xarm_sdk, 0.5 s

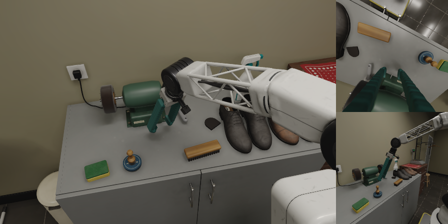R 721 330 95, 38 15 -91, -33 94 1, 58. Camera -69 399 970, 69 -9 -71, -17 -98 -4
arm.set_servo_cartesian([721.0, 330.3, 94.7, 179.3, 24.2, -161.0])
arm.set_gripper_position(261)

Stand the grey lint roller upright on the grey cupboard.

arm.set_servo_cartesian([767.4, 228.9, 103.5, 180.4, 27.0, -165.2])
arm.set_gripper_position(275)
